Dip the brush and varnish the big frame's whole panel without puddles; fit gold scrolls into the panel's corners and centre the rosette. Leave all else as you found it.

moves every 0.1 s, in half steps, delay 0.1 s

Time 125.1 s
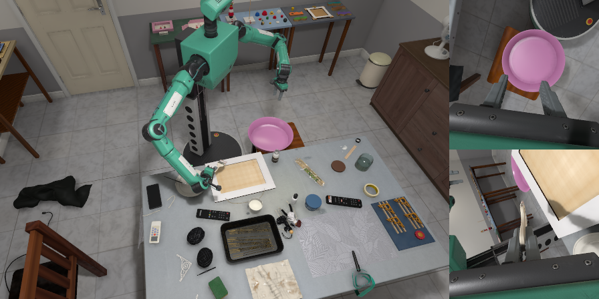C553 R479844471539548579478588458006e405753467 L587828607490599490460506592052e594780703

B510449446
B511444440
R496500499501500498500 B510445441
B509451447
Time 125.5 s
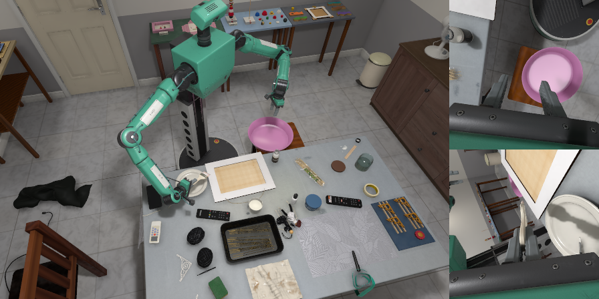C553 R445846447552546572472589463006e372753458 L573828563489599493476505597052e597780660

B507463459
B505478475
hold
hold
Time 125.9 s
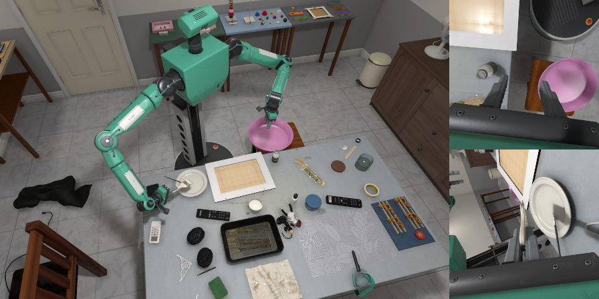C553 R426845440558546567470589465006e355753456 L564828545489599494484505599052e596780639

R504494506
R497498501
hold
hold
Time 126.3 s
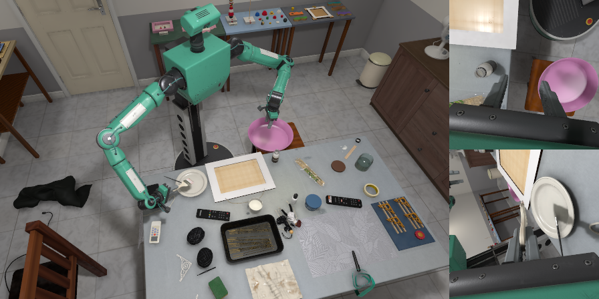C553 R427845441557547567470588465006e356753456 L565828546489599493484505599052e596780639

hold
hold
hold
hold
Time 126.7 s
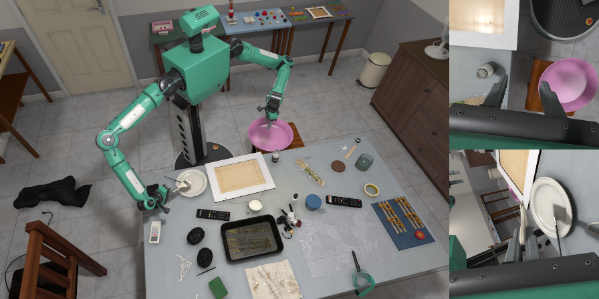C553 R427845441557547567470588465006e356753456 L565828546489599493484505599052e596780639

R502508505
R508522509
R514540513
R520552515
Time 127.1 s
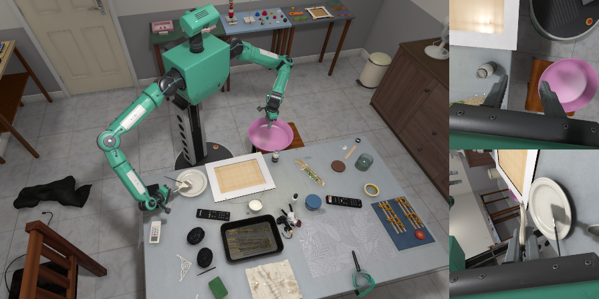C553 R429849442557546568470589465006e358756455 L565828546489599493484505599052e596780639

R523558519498498499500
R523560519
R523560519
R519560517499500502510
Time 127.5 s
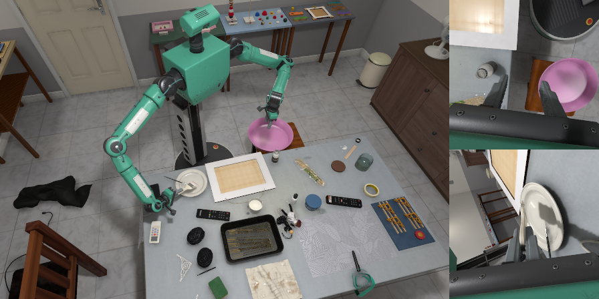C553 R434862445557546568471589464006e363766454 L565828546489599493484505599052e596780639

R509550510
R500540500
R496534494
R494530494500500500510
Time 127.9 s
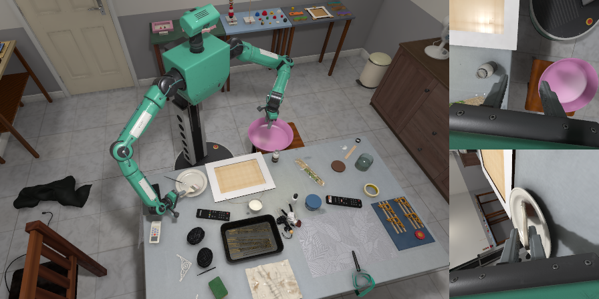C553 R435872445556547568470588464016e368773454 L565828546489599493484505599052e596780639

R492528493
R494524494498500499516
R495516496
R498508499
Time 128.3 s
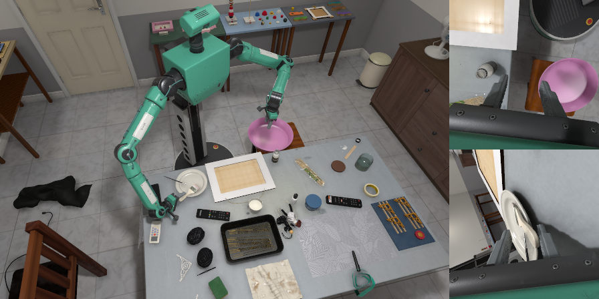C553 R434877444557547568470588464042e371778454 L565828546489599493484505599052e596780639

hold
R499500502
hold
hold
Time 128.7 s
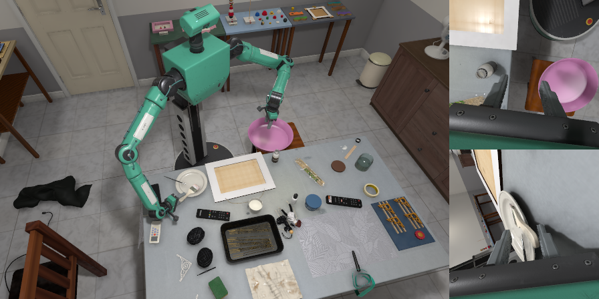C553 R433878444557547568470588464042e372778454 L565828546489599493484505599052e596780639

hold
hold
hold
hold
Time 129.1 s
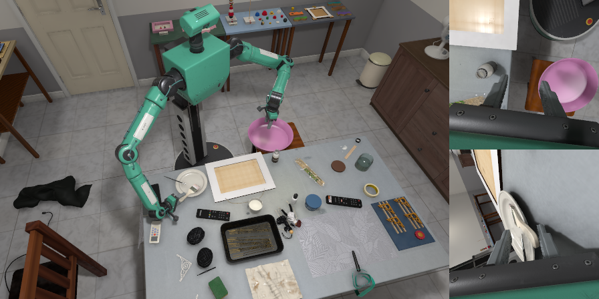C553 R433878444557547568470588464042e372778455 L565828546489599493484505599052e596780639

hold
R486496485 L513498513500494500500
R472494469 L525498525502486501500
R465492461 L544498545503474503500
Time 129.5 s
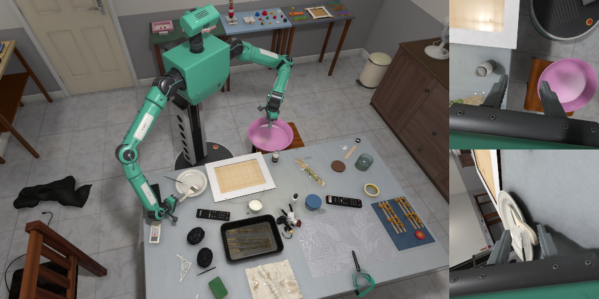C553 R431878440557547568470588464042e372779454 L567828548489599493479504598052e596779642

R467484461 L558496558502466505500
R476454473 L568496566502460505500
R487422487e468440489 L570496566503460503500
R492400497 L568496566505460504500
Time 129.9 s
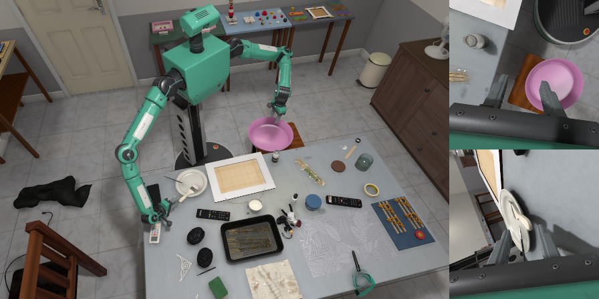C553 R426869434557547568470588464042e369773453 L580827560488599492454501589052e594770657

R494392504 L568496566505460504500
R490388509 L569496564503460503500
R485388512 L568496566503462503500
R482390515 L568496566501462503500
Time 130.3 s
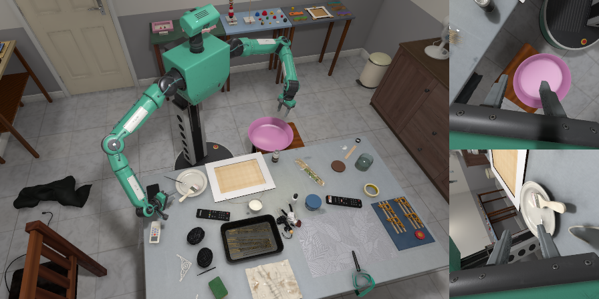C553 R424847435557547568470588463042e357756455 L595826574487599491431497572052e591760670

R481390519 L570496566501460503500
R481390519 L572494567500460500500
R480390516 L570496566500460500500
R479392518 L569496564500460500500
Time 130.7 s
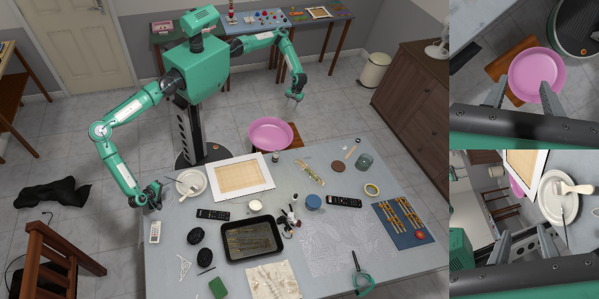C553 R419824439557548567470588463042e347740462 L610826587489599488413496549052e587749680

R479392518 L571496564500460500500
R479392518 L571496564500460500500
R480396516 L570496566500460500500
R485418514e475466536 L570496566498460499500
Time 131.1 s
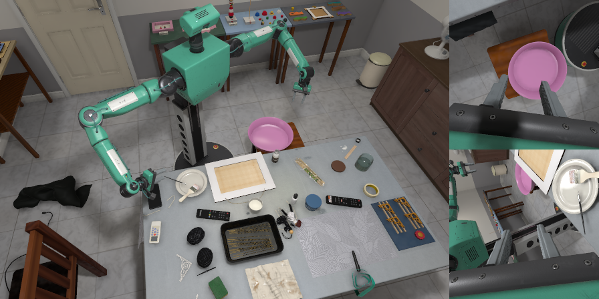C553 R415802442557547567470588463042e340726471 L624825600492599485403496522052e584741685

R489444509 L572496567497460497500
R494472504 L575496566495460496500
L575496566495460496500
L575496566495462496500
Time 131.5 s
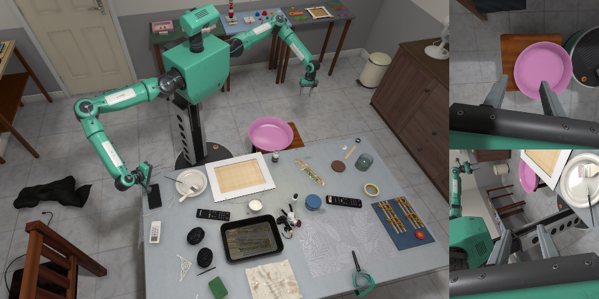C553 R414795443556547568470588463042e338724474 L640824614499598480400497493052e582736687

L573496565495462496500
L574494568496460494500
L576494568494460494500
L578496569492462493500
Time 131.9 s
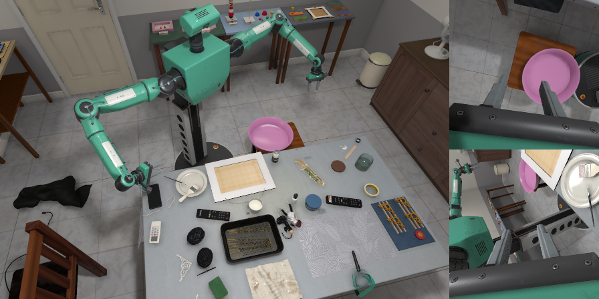C553 R414795443557547568470588464042e338724474 L656823628508597477406500465052e581734688

L578498569490462492500
L580496570490462492500
L582496570491462490500
L582496570489464490500
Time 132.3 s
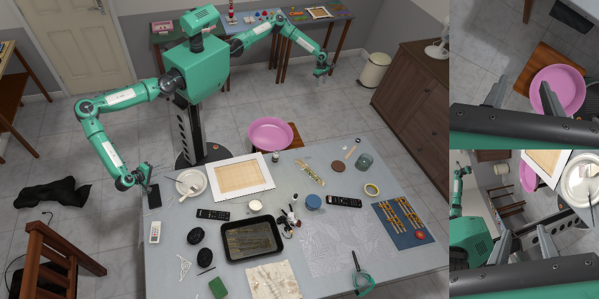C553 R414795443557547568470588464042e338724474 L673823642520594474419500441052e582736687

L577496566489464490500
L560496552492472493500
L539496534495480496500
L519496517
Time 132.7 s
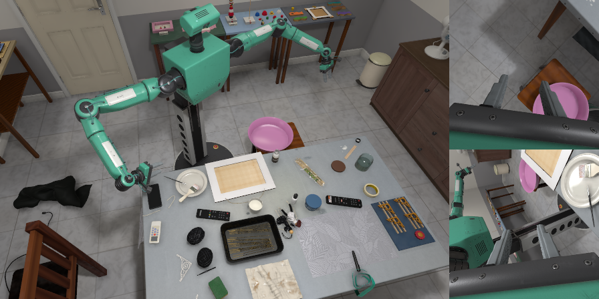C553 R414795444557547568470588464042e338724474 L686823654529592473433499426052e584742685

L504498506501496498500
hold
hold
hold
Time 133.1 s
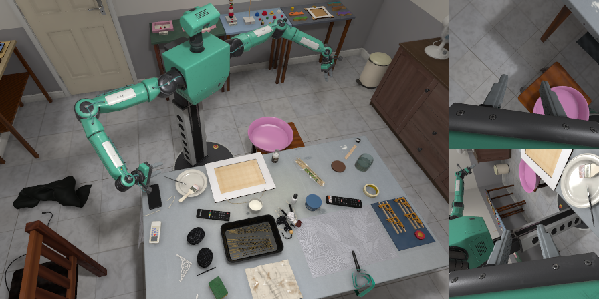C553 R414795443557547568470588464042e338724474 L687823654531591473434500425052e584742684

hold
hold
R496500501 L496496499
hold
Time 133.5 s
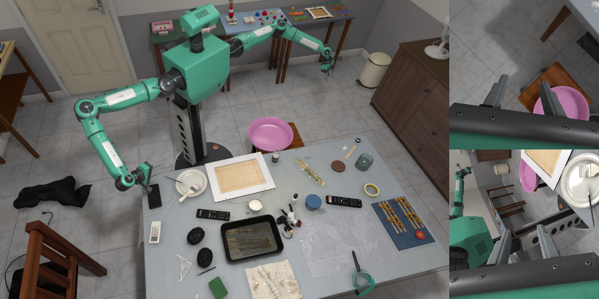C553 R414795443556547568470588463042e338724474 L687823654530591473434500425052e584742685

hold
hold
hold
B505501495
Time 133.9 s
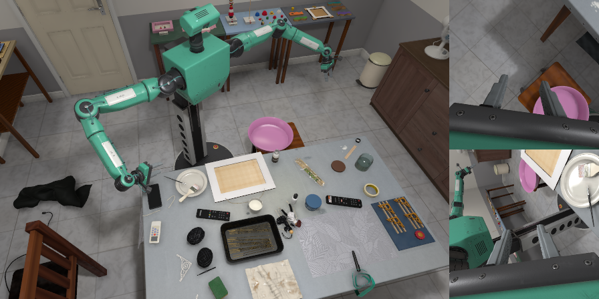C553 R414795443557547568470588464042e338724474 L687822654530591473434500425052e584742685

B514503486
R501500498 B524506476
B534509467
B543511459
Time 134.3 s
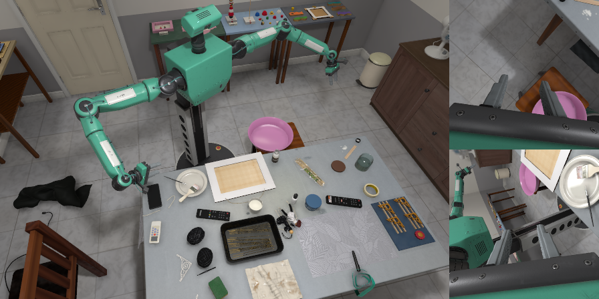C553 R412795441561547564468588465042e339724476 L698822635529591471430500429052e597742671

B551512451
B557512444
B562513439
B565514435
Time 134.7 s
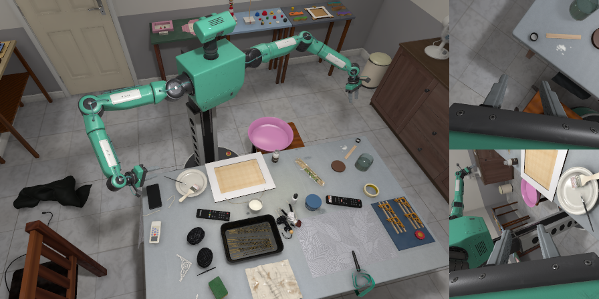C553 R409795435570547554463588471042e341724481 L722823581524591467419500441052e627742633

B567514434
B568514433
B566514435
B563514437
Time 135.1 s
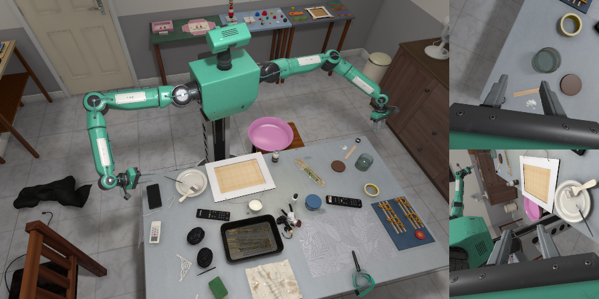C553 R404795429579547539458588478042e346724487 L738823512517592463409500457052e656742582

B559513442
B553512448
B545510456
L497496503498500499500 B536508464
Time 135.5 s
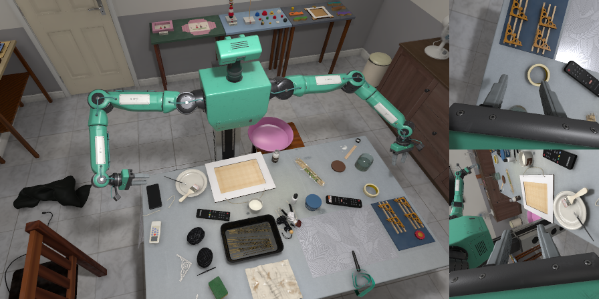C553 R398795424584547527455588485042e350724492 L742823456511592461404500472052e671742537

R496498505500500500500 B527507473
B517505483
B507502492
hold
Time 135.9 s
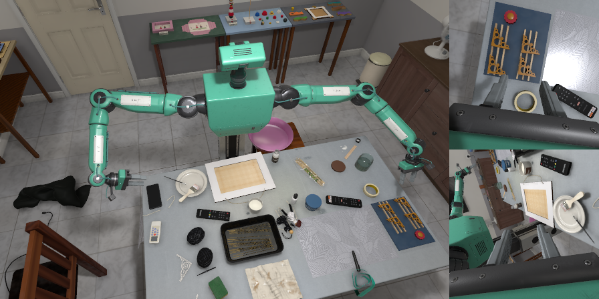C553 R396795423585547522454588488042e352724493 L741823435509591460403500477052e675741521

hold
L497496503
hold
hold
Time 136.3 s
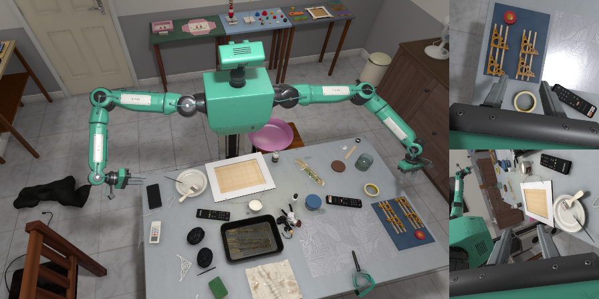C553 R396795424585547522455588488042e352724493 L740822436509591460403500477052e675742521

hold
hold
hold
hold
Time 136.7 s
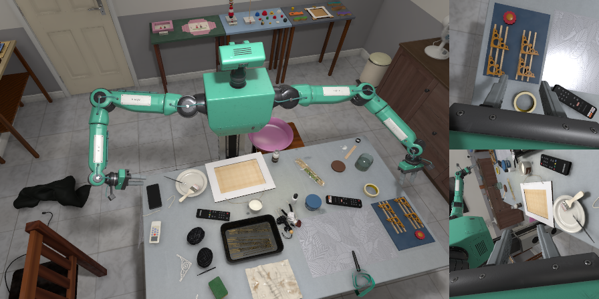C553 R396795424585547522455588488042e352724493 L740822436509591460403500477052e675742521

hold
R499502502 L499502502
R499510502e501512498 L499510502e501514498
R499524502e500526500 L499522502e500526500
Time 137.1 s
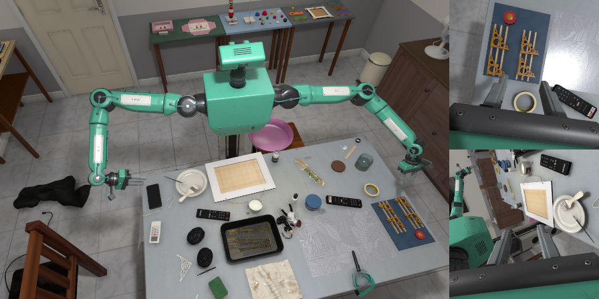C553 R396796424585547522455588488042e352725493 L740824436509591460403500477052e675742521

R499536502e500540500 L497534501e500540500
R499546502e501548498 L499544502e500548500
R499556502e499552496 L499554502e499554497
R499554502e499550496 L499552502e499552496
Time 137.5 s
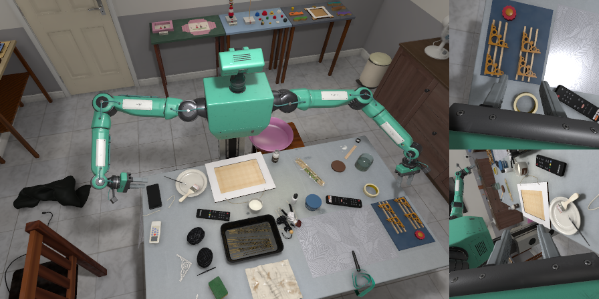C553 R396805424585547522455588488042e352734492 L740833436509591460403500477052e675752520

R497546501e499546497 L497546501e501546498
R497538501e500540500 L499538502e500540500
R499538504e500540500 L499536502e500542500
R499542504e500544500 L499538502e500544500
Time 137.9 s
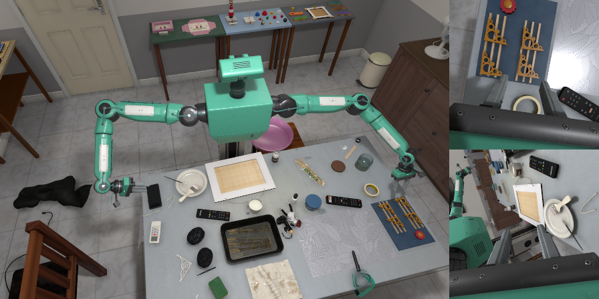C553 R396815424585547522455588488042e352743492 L740842435509591460403500477052e675761520

R499546502e501546498 L499544504e501546498
R500544500e501546498 L499542502e500546500
R499544502e500548500 L499542502e500548500
R499544504e500548500 L499544502e500548500
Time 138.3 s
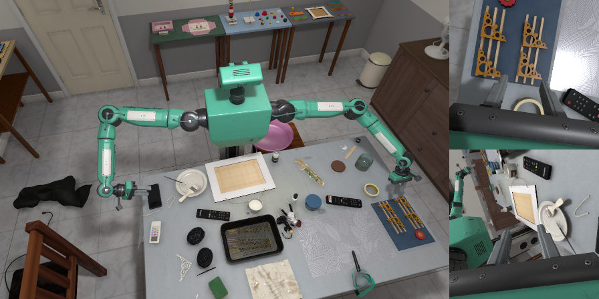C553 R396824423585547522455588488042e352752492 L740852436509591460403500477052e675770520

R499546504e500548500 L499544502e501548498
R499544502e500548500 L499542502e500548500
R500538500e499546502 L499538502e499544502
R499526502e501536503 L497526501e499534502
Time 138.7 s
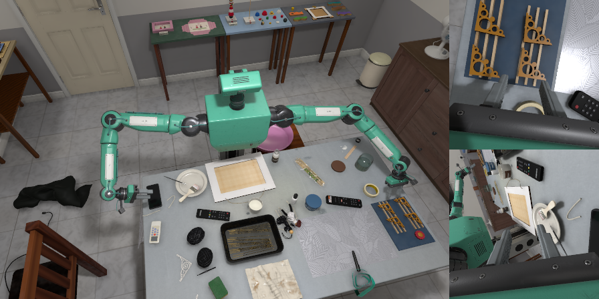C553 R396834424585547522455588488042e352762492 L740861436509591460403500477052e675780520

R497512501e500520500 L497512501
hold
hold
L499500502
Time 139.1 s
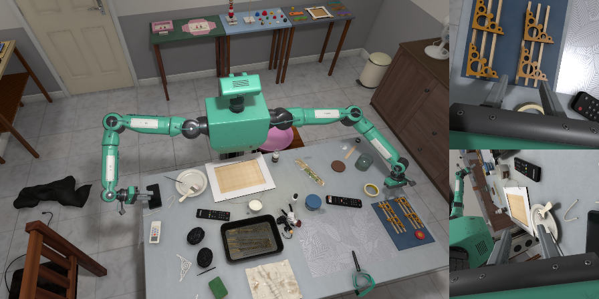C553 R396835424585547522455588488042e352764493 L740863436509591460403500477052e675782521

hold
hold
L499504497
L499512491
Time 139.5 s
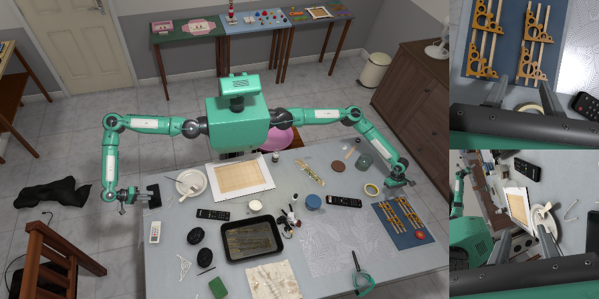C553 R396835424585547522455588488042e352764493 L740863435509591460403500477052e675782520

L498526480
L500538470
L500548464
L500550462
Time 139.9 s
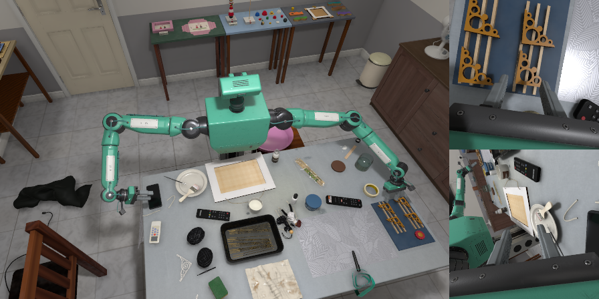C553 R396835424585547522455588488042e352764493 L740871430509591460403500477052e674791514

L499548466
L498542474
L499532485
L499522496
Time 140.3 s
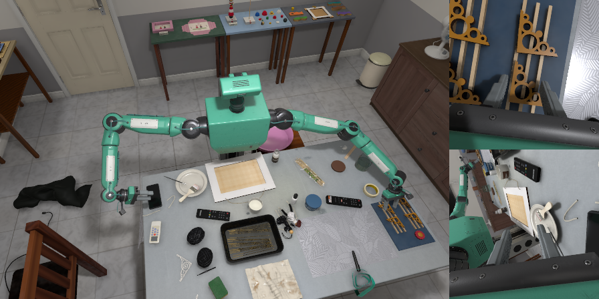C553 R396835423585547522454588488042e352764493 L741880424509591460403500477052e672799507

L499510502
hold
L499500502
L499500502500500500485
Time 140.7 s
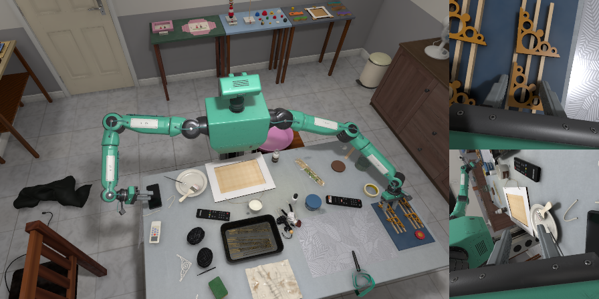C553 R396835424585547522455588488042e352764493 L740881424509591460403500477052e672800506

hold
hold
hold
hold
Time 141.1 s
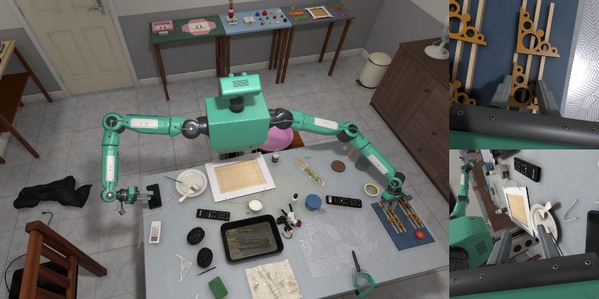C553 R396835424585547522455588488042e352764493 L741881424509591460403500477040e672800506

hold
L500488500
L497470501500498500500
L489436502500484500500
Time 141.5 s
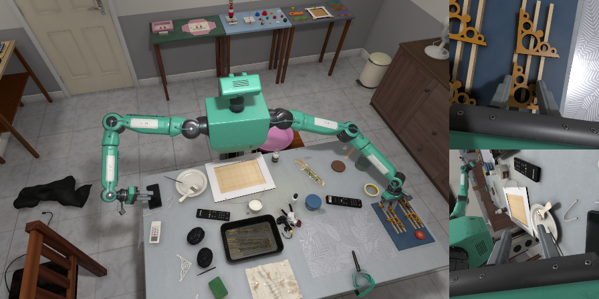C553 R396835423585547522454588488042e352764493 L741879423509591460403500477040e673799507

L473410505500472500500
R499500504 L464396507500464500500
L456402506500460500500
L441426505500460500500
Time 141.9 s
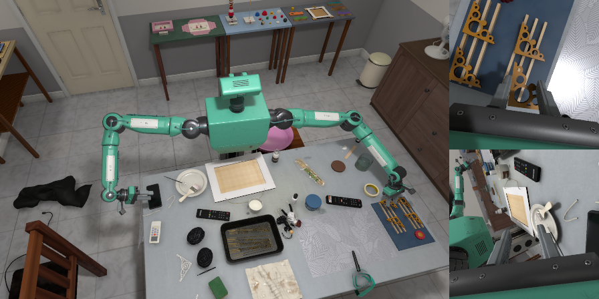C553 R396835424585547522455588488042e352764493 L734860424519591464411500454040e675783519

L425450508500460500500
L408476511499460502500
L397490511499458502500
L390498511499458502500
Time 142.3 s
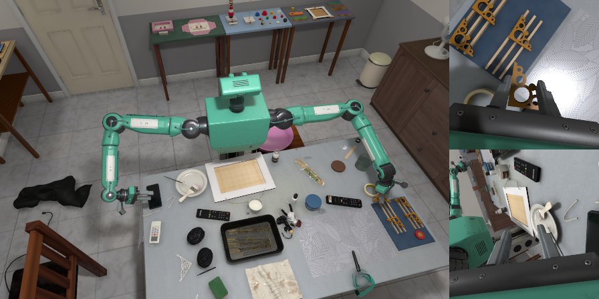C553 R396835424585547522455588488042e352764493 L716853426529591470428500431040e674773526

L390500513500458500500
L390500513500458500500
L390498513499460502500
L390498513501460503500
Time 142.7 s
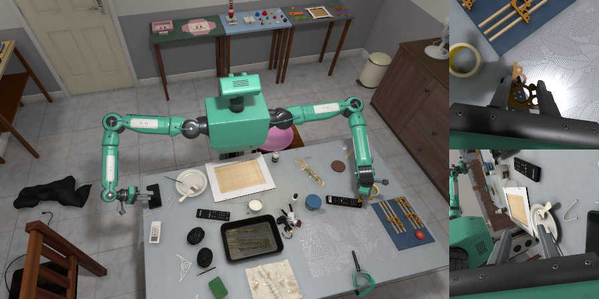C553 R396835424585547522455588488042e352764493 L692853428536591479451500413040e674772527

L390500513502458501500
L390500511500458500500
L390500511500458500500
L390498513500460500500
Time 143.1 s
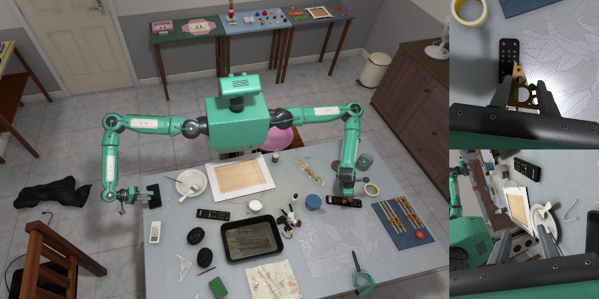C553 R396835424585547522455588488042e352764493 L669853430540591491478500402040e675780521

L388500512502460501500
L390500513502460501500
L388500512499458502500
L389500515500458500500
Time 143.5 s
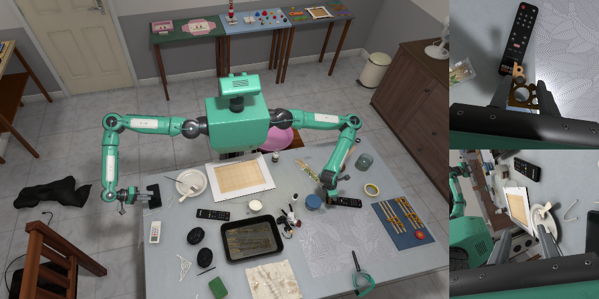C553 R396835424585547522455588488042e352764493 L646853433541591503507499400040e673795509

L394500514500462500500
L416500510502470501500e478558435
L442498508502478501500e485534452
L473498505
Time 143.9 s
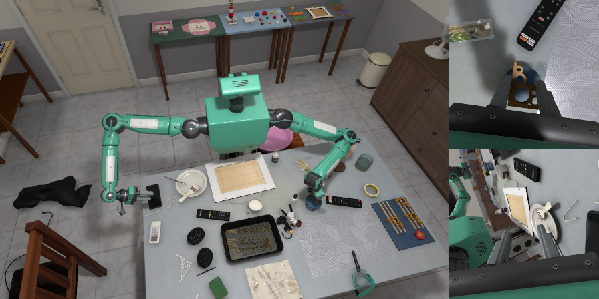C553 R396835424585547522455588488042e352765493 L628853434540591512529500404040e669807496

hold
L501500503
hold
hold
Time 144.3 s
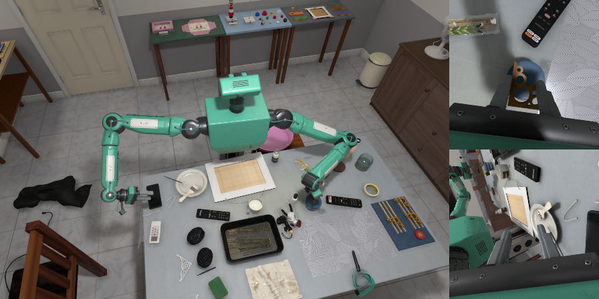C553 R396835424585547522455588488042e352765493 L627853435539591513531500405040e669808495

hold
L502500501
L504500501
hold
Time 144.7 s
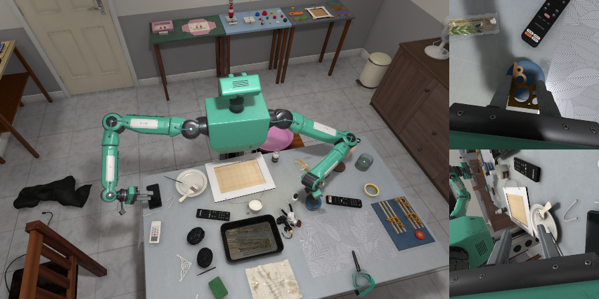C553 R396835424585547522455588488042e352765493 L627853434539591513531500405040e669808495

L501500503
hold
hold
B499499500
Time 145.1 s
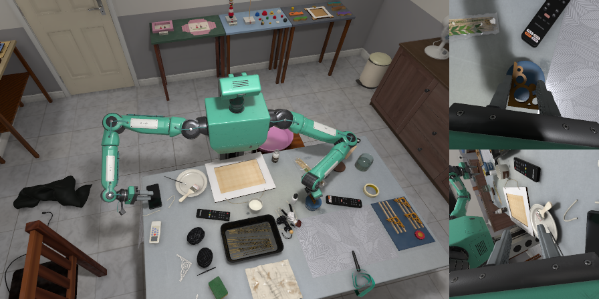C553 R396835424585547522455588488042e352765493 L627854435539591513531500405040e669808495

B496495500
B492489499
B488482498
B484476498
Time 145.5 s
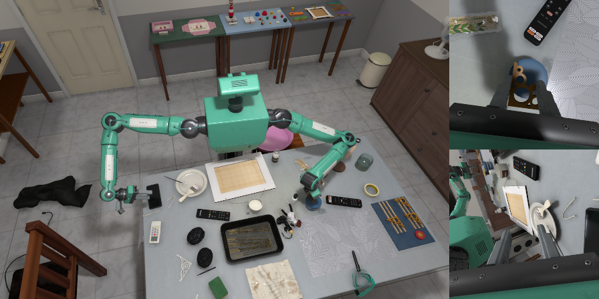C553 R392835426585547522454588488042e347764496 L623854436539591513530500405040e664808497

B480470498
B476465497
B472461496
B469456496
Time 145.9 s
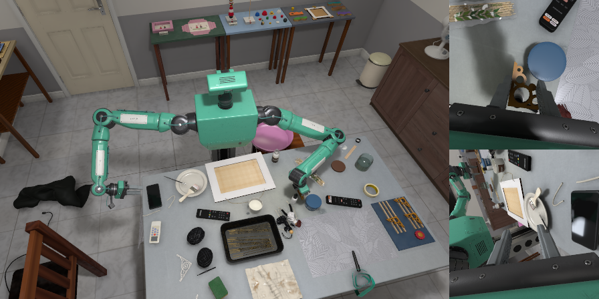C553 R375835435586547521454588488042e332764505 L607854443539591512530500404040e649808504

B466452496
B463448496
B461445495
B460442495
